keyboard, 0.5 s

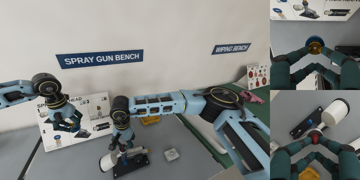R -48 446 234, 0 100 0, -94 0 34, 11, tips 18 -13 130, 19 14 130, -19 5 130, -19 -5 129. L -289 373 266, 0 100 0, 95 0 32, 18, tips 19 17 130, 19 -17 130, -19 -4 125, -19 5 125. Base. Camera 633, 0 54 84, 100 0 0

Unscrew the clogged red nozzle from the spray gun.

R> d8 r1 s8 e35 z16 thumb 0 -33 13 index 1 46 26 middle 0 47 27 ring 0 -46 27 L> x15
